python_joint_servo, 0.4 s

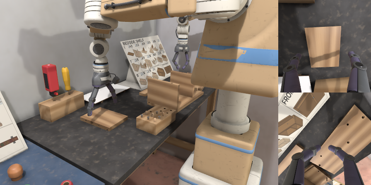R joints 97 51 -125 59 -65 19 -121, 425 -536 92, 0 0 -100, -75 -66 0, 20, tips 0 -19 146, 0 18 147. L joints 86 5 -108 58 -72 6 54, 463 146 66, 0 0 -100, 1 100 0, 126, tips 0 75 146, 0 -74 146. Torso joints 530. Base. Camera -103 733 430, 52 -78 -36, -83 -56 0
right.servo_j([1.692, 0.886, -2.185, 1.021, -1.130, 0.325, -2.104])
right.gripper.move(0.020)
right.move_thumb(0.000, -0.019, 0.146)
right.move_index(0.000, 0.018, 0.147)
left.servo_j([1.510, 0.087, -1.890, 1.013, -1.252, 0.102, 0.946])
left.gripper.move(0.126)
left.move_thumb(0.000, 0.075, 0.146)
left.move_index(0.000, -0.074, 0.146)
torso.move(0.530)
base.move(0.000, 0.000, 0.000)

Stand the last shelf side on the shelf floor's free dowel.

right.servo_j([1.683, 0.877, -2.190, 0.999, -1.125, 0.338, -2.113])
left.servo_j([1.508, 0.075, -1.895, 0.994, -1.252, 0.110, 0.940])
left.move_thumb(0.000, 0.074, 0.146)
